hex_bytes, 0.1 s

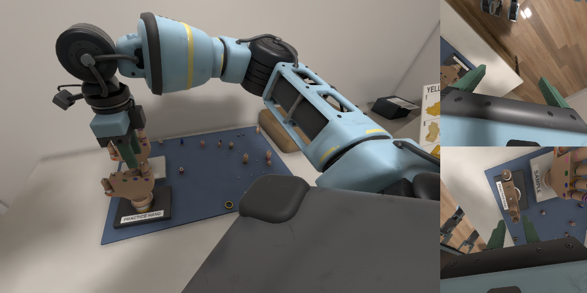R -192 273 292, 0 100 0, -19 0 98, 35. L -262 121 -102, 0 100 0, -61 0 -79, 110. Base. Head -52 40. Camera 488, 0 64 76, 100 0 0

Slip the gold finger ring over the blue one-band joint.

7077D1880800800800AF8800800800800800800000800800800800800
